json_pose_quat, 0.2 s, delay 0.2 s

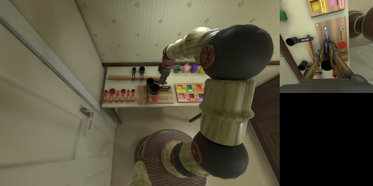R 532 78 143, -1 1 -100, -100 5 1, 20. Camera 40 198 866, 46 4 -89, 10 -100 0
{"arm": {"position": [0.532, 0.078, 0.143], "rotation": [0.001, -0.691, 0.723, 0.005], "gripper": 0.020}}

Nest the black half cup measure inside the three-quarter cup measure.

{"arm": {"position": [0.526, 0.037, 0.138], "rotation": [-0.003, -0.742, 0.671, 0.001], "gripper": 0.012}}
